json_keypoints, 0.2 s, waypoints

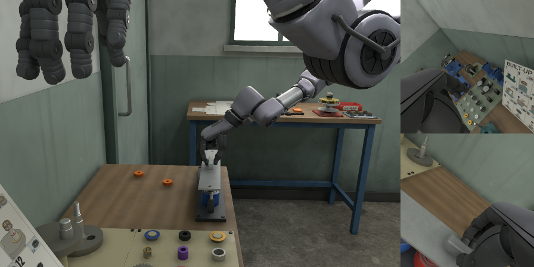R 223 -380 108, 3 -2 -100, 88 -48 4, 10, tips 15 35 124, 22 60 125, 5 59 125, -12 43 55, -28 40 51. L 679 185 465, 0 0 -100, -65 -76 0, 96, tips 15 12 123, 26 -105 124, 5 -106 125, -16 -106 122, -40 -102 103. Base. Camera 731 492 484, -45 -85 -27, -88 47 2
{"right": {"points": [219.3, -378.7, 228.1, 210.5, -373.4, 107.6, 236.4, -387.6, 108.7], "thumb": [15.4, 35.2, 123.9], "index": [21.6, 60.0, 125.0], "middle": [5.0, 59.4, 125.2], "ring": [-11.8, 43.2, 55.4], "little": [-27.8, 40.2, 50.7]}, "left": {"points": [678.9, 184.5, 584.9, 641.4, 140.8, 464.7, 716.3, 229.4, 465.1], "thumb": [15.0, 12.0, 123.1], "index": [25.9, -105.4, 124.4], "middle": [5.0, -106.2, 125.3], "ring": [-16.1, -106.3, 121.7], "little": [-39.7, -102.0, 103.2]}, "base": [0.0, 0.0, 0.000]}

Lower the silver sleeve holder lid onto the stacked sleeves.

{"right": {"points": [219.6, -379.5, 229.3, 214.9, -376.5, 109.0, 232.4, -386.0, 109.8], "thumb": [21.6, 72.3, 104.8], "index": [19.6, 39.9, 116.1], "middle": [5.0, 39.9, 115.0], "ring": [-11.7, 43.3, 55.3], "little": [-27.6, 40.3, 50.7]}, "left": {"points": [679.0, 184.0, 584.8, 641.5, 140.3, 464.7, 716.6, 228.7, 465.0]}}
